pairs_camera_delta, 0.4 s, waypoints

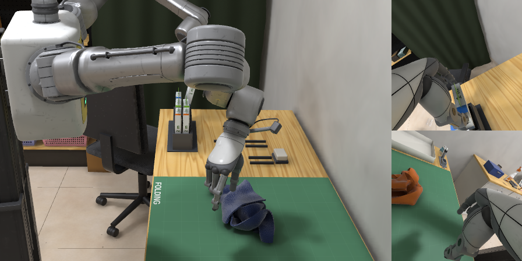R 72 157 1124, -3 91 42, -54 34 -77, 53, tips 11 4 134, 16 99 135, 7 47 80, -11 44 71. L -4 -218 1836, 7 89 45, 9 45 -89, 44, tips 12 -8 134, 16 -91 136, 7 -47 73, -11 -44 65. Base. Camera 1636, 2 -90 -43

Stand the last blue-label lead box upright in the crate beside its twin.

R: position x=+0 y=-1 z=+0 rotation rx=+0.1 ry=+0.0 rz=+0.0 grip=-1 thumb thumb_x=+0 thumb_y=+0 thumb_z=+0 index index_x=+0 index_y=-1 index_z=+0 middle middle_x=+0 middle_y=+0 middle_z=+0 ring ring_x=+0 ring_y=+0 ring_z=+0 | L: position x=-3 y=+18 z=+8 rotation rx=+0.0 ry=+0.0 rz=+0.1 grip=-15 thumb thumb_x=+0 thumb_y=-4 thumb_z=+0 index index_x=+0 index_y=+4 index_z=+0 middle middle_x=+0 middle_y=+0 middle_z=+0 ring ring_x=+0 ring_y=+0 ring_z=+0 | base forward=+0 left=+0 turn_left=+0.0
